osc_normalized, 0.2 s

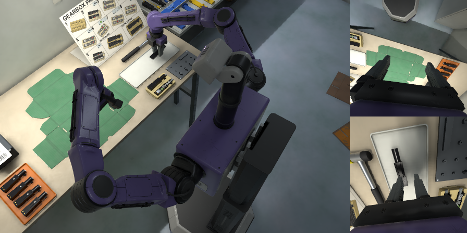R 598 -349 44, -1 0 -100, -100 7 1, 30. L 427 189 310, 0 0 -100, 0 100 0, 94. Base. Camera -108 499 1260, 29 -41 -86, -82 -57 0

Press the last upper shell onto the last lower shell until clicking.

[0.039, -0.055, -0.022, 0.003, 0.005, 0.011, 0.36, 0.000, 0.000, 0.000, 0.000, 0.000, 0.000, -1.00, 0.000, 0.000, 0.000]
